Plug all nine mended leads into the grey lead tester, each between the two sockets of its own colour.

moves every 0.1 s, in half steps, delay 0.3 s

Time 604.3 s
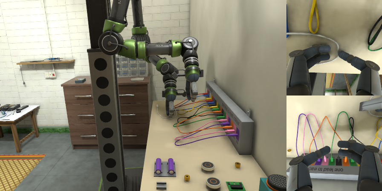C516 R548577478501600493505506600016t500483630i512516630m488516630e463512502 L529607514497600492498492400017t500518629i512483631m488483631e494518606

R493502547502472499500 L499446532502510499500
R490502566503460501500 L499434550504512498500
R486504584504448500500 L498422573504516498500
R483506600505438502500 L497414597504518498500
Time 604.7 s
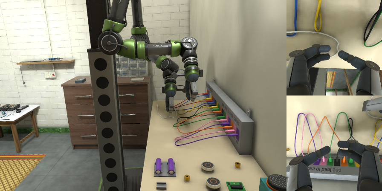C516 R548577480501600494500506600016t500483630i512516630m488516630e462512501 L529602515497600493496493400017t500518629i512483631m488483631e493518608

R483508613505430502500 L495420618504520498500
R480510621505424502500 L495436632505522497500
R481510627505422502500 L495458641507524496500
R481512630506420503500 L497474644507524496500
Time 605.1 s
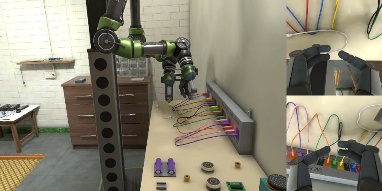C516 R546578493502600496473505596016t500483630i512516630m488516630e458510493 L528590527497600494488494401017t500518629i512483631m488483631e488518617

R480512633505420504500 L497484644506524494500
R479514636505420504500 L498490641504524495500
R477516636505422504500 L497494640504524495500
R477518636505424504500 L498496637507524496500
